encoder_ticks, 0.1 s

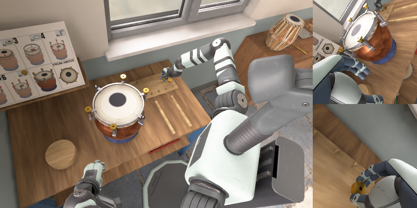R joints 118 65 17 97 33 30 -13, 437 -519 55, 1 1 -100, 62 -78 0, 20, tips 13 22 104, 21 54 105, 5 55 105, -8 34 49. L joints 149 73 51 123 57 -29 -88, 397 241 322, -3 -1 -100, -51 86 0, 43, tips 13 -12 105, 20 -67 105, 5 -67 105, -8 -34 55. Torso joints 715. Base. Camera 246 316 1012, 13 -54 -83, -90 -42 13
3392,2789,2237,3156,2429,2392,1904,20,13,22,104,21,54,105,5,55,105,-8,34,49,3744,2879,2630,3449,2701,1717,1049,43,13,-12,105,20,-67,105,5,-67,105,-8,-34,55,715,0,0,2048

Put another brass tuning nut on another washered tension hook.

3477,2802,2229,3197,2480,2384,1875,5,13,35,101,19,47,103,5,50,103,-8,35,48,3745,2878,2630,3447,2701,1716,1048,43,13,-12,105,20,-68,105,5,-68,105,-8,-33,55,714,0,0,2048
